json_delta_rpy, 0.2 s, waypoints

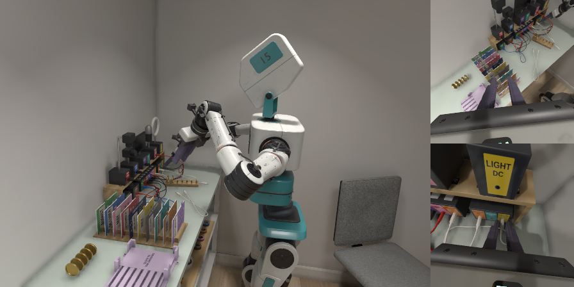R 679 -548 34, 63 -4 -77, -5 -100 0, 20. L 408 213 370, 47 -33 -82, -57 -82 0, 30. Base. Camera 161 1278 767, 10 -95 -29, -99 -12 5

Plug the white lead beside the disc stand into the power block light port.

{"right": {"position": {"x": -9.1, "y": -1.1, "z": 10.7}, "rotation": {"roll": -0.2, "pitch": 0.1, "yaw": 0.1}, "grip": 0.13}, "left": {"position": {"x": 0.5, "y": -1.0, "z": 0.1}}}
